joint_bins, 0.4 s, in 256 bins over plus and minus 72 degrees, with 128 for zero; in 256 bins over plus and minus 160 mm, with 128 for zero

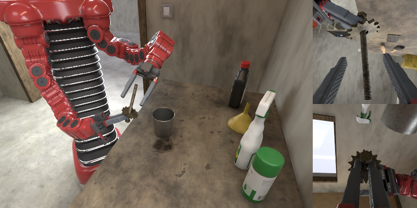R joints 10 11 -14 15 94 -17 -109, 724 127 1031, 52 75 41, -79 61 -11, 11. L joints 61 26 -28 12 42 -33 -29, 732 155 1104, 48 -71 -52, 72 65 -24, 65. Torso joints 604. Camera 1273 4 1462, -75 33 -57, 42 91 -2

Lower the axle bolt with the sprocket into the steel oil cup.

128 128 128 128 128 128 128 1 127 128 130 129 134 129 130 109 128
